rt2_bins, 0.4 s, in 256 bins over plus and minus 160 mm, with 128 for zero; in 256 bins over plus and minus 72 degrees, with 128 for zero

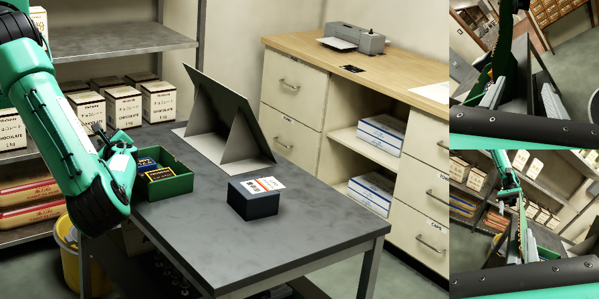R 358 -38 1037, 12 98 -15, 75 1 66, 2. L 357 206 943, 18 -96 -20, -75 0 -67, 59. Base. Camera -237 -1539 1763, 51 75 -42, 84 -53 6

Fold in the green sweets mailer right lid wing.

0 128 128 128 128 128 128 255 147 96 144 128 128 128 117 128 128 128
